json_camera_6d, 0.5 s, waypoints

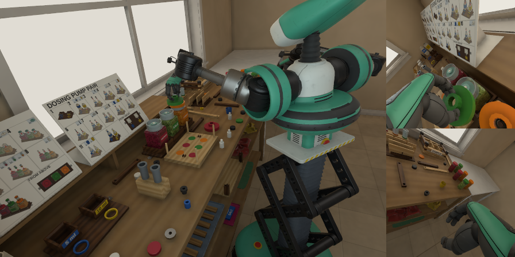R 553 -309 1392, 11 87 48, -25 -45 86, 32, tips 16 23 125, 23 70 126, 6 70 126, -10 40 66, -22 39 60. L -100 -171 1227, 11 87 48, 63 -43 64, 30, tips 15 -23 124, 23 -68 125, 7 -68 126, -10 -43 56, -22 -42 50. Base. Camera 670, -10 -87 -48
{"right": {"position": [0.553, -0.309, 1.392], "rotation": [-0.962, 0.216, -0.169, -0.251, -0.446, 0.859], "gripper": 0.032, "thumb": [0.016, 0.023, 0.125], "index": [0.023, 0.070, 0.126], "middle": [0.006, 0.070, 0.126], "ring": [-0.010, 0.040, 0.066], "little": [-0.022, 0.039, 0.060]}, "left": {"position": [-0.100, -0.171, 1.227], "rotation": [-0.769, -0.237, 0.594, 0.630, -0.434, 0.644], "gripper": 0.030, "thumb": [0.015, -0.023, 0.124], "index": [0.023, -0.068, 0.125], "middle": [0.007, -0.068, 0.126], "ring": [-0.010, -0.043, 0.056], "little": [-0.022, -0.042, 0.050]}, "base": [0.000, 0.000, 0.000]}

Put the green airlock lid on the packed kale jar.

{"right": {"position": [0.553, -0.309, 1.392], "rotation": [-0.962, 0.217, -0.168, -0.251, -0.446, 0.859], "gripper": 0.032, "thumb": [0.016, 0.023, 0.125], "index": [0.023, 0.070, 0.126], "middle": [0.006, 0.070, 0.126], "ring": [-0.010, 0.040, 0.066], "little": [-0.021, 0.039, 0.059]}, "left": {"position": [-0.157, -0.157, 1.204], "rotation": [-0.864, -0.159, 0.477, 0.492, -0.465, 0.736], "gripper": 0.016, "thumb": [0.017, -0.038, 0.121], "index": [0.022, -0.061, 0.123], "middle": [0.006, -0.060, 0.123], "ring": [-0.011, -0.042, 0.056], "little": [-0.021, -0.042, 0.050]}, "base": [0.000, 0.000, 0.000]}
